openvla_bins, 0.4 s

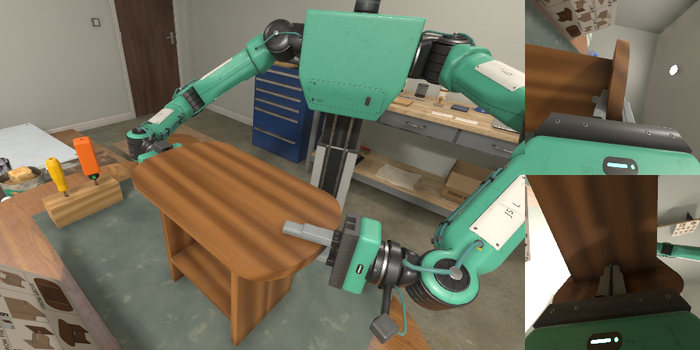R -167 2 615, 74 40 -54, 67 -36 65, 4. L 44 94 427, -93 -24 27, 6 -85 -53, 18. Base. Camera 772, 6 -85 -53

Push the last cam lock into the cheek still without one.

139 133 120 128 128 128 16 128 128 128 128 128 128 0 128 128 128
